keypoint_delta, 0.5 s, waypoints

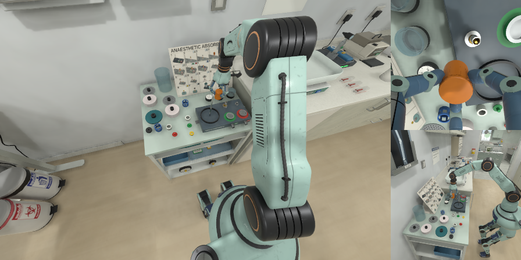R 140 548 593, 0 100 -1, -44 -1 -90, 35, tips 0 -25 145, 22 13 145, -22 12 145. Base. Head -20 59. Camera 681, 0 86 52, 100 0 0

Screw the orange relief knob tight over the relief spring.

R547528471489500489513500511t500528485i466480476m534481475
